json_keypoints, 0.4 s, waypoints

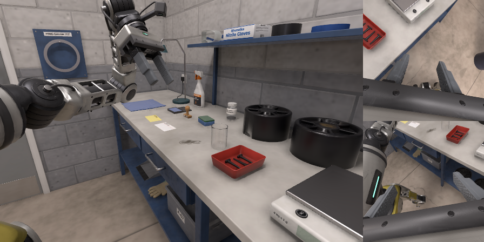R 288 -48 1267, -11 81 -58, 99 13 -1, 110. L 312 326 1234, 56 -23 -79, -24 -96 11, 55. Camera 480 -103 1287, -25 91 -33, 96 26 -2
{"right": {"points": [300.8, -144.3, 1336.5, 223.3, -55.9, 1267.2, 352.2, -39.2, 1266.3]}, "left": {"points": [244.3, 354.2, 1329.3, 302.8, 290.0, 1238.4, 320.8, 362.1, 1229.8]}}

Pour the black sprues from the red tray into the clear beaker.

{"right": {"points": [301.4, -144.2, 1336.1, 223.8, -55.9, 1266.8, 352.7, -39.1, 1265.8]}, "left": {"points": [321.2, 381.6, 1287.5, 383.9, 343.6, 1188.4, 384.4, 400.2, 1183.3]}}
